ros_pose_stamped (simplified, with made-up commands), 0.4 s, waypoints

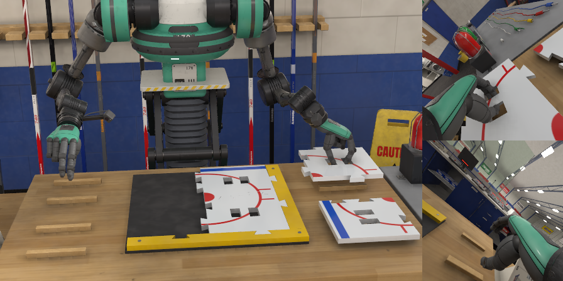R 522 -312 152, 51 -8 -86, 86 4 50, 67, tips 15 6 124, 24 88 125, 6 88 125, -10 40 66, -21 39 59. L 323 436 64, 0 5 -100, 0 -100 -5, 16, tips 15 -32 123, 23 -63 125, 6 -64 124, -10 -42 56, -22 -41 51. Base. Camera 1963 -50 785, -93 6 -36, 7 100 -2
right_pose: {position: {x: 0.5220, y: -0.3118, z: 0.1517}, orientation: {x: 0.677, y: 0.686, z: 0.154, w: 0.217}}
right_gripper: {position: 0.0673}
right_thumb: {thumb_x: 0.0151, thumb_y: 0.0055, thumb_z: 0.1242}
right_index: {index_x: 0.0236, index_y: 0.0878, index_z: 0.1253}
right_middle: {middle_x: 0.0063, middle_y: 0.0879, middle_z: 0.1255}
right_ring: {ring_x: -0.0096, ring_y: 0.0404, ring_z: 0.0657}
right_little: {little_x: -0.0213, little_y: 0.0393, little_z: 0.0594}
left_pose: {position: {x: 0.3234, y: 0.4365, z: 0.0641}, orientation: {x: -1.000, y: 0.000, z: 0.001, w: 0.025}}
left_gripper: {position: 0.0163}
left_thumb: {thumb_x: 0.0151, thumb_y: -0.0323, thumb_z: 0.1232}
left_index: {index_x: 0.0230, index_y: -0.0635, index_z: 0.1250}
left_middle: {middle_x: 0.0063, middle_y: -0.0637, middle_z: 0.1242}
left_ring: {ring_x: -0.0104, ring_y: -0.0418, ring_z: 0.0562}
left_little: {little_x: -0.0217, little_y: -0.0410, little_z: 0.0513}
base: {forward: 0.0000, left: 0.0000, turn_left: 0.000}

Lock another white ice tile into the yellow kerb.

right_pose: {position: {x: 0.5219, y: -0.3122, z: 0.1518}, orientation: {x: 0.677, y: 0.686, z: 0.154, w: 0.217}}
right_gripper: {position: 0.0677}
right_thumb: {thumb_x: 0.0155, thumb_y: 0.0052, thumb_z: 0.1241}
right_index: {index_x: 0.0236, index_y: 0.0879, index_z: 0.1252}
right_ring: {ring_x: -0.0097, ring_y: 0.0407, ring_z: 0.0649}
right_little: {little_x: -0.0212, little_y: 0.0393, little_z: 0.0594}
left_pose: {position: {x: 0.4113, y: 0.3413, z: 0.0768}, orientation: {x: -0.980, y: 0.199, z: -0.002, w: 0.025}}
left_gripper: {position: 0.0017}
left_thumb: {thumb_x: 0.0183, thumb_y: -0.0580, thumb_z: 0.1122}
left_index: {index_x: 0.0214, index_y: -0.0494, index_z: 0.1200}
left_middle: {middle_x: 0.0053, middle_y: -0.0523, middle_z: 0.1191}
left_ring: {ring_x: -0.0101, ring_y: -0.0417, ring_z: 0.0565}
left_little: {little_x: -0.0211, little_y: -0.0406, little_z: 0.0520}
base: {forward: 0.0000, left: 0.0001, turn_left: 0.000}
